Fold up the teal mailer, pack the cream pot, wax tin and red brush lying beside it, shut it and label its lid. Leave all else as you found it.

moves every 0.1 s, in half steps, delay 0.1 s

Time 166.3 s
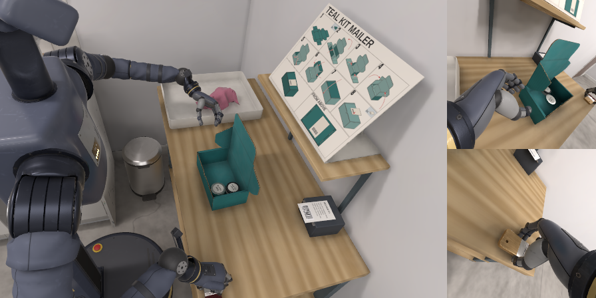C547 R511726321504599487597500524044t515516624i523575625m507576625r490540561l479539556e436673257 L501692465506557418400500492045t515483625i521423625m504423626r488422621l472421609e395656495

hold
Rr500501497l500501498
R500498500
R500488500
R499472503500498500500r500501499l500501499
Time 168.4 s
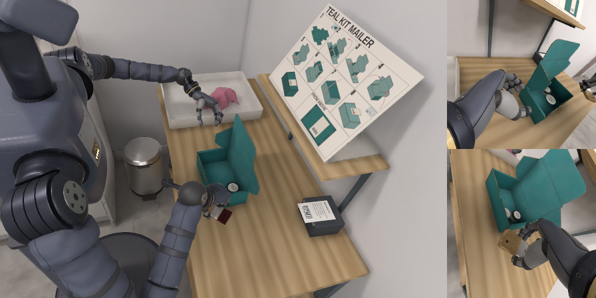C547 R510699374512599494543500590044t515516624i523574625m507575625r489543556l478542551e473680284 L501692465506557418400500492045t515483625i521423625m504423626r488422621l472421609e395656495

R515498569502464499500
R512500569502464499500
R508502570502464499500
R507502571500464500500
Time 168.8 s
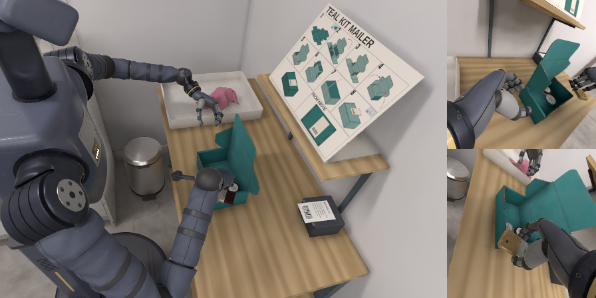C547 R513699390514599498517500599044t515516624i523574625m507575625r489543556l478542551e482678296 L501692465506557418400500492045t515483625i521423625m504423626r488422621l472421609e395656495

R505502572500464500500
R505502572502466499500
R507504571503466501500
R507502571501464502500
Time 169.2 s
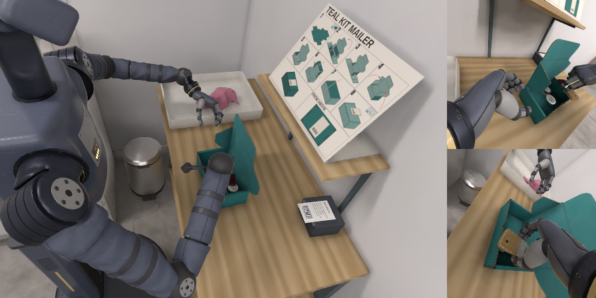C547 R514700404514599501494500600044t515516624i523574625m507575625r489543556l478542551e487676306 L501692465506557418400500492045t515483625i521423625m504423626r488422621l472421609e395656495

R507502571500464500500
R505502565502466499500
R503502539502480499500
R500500513
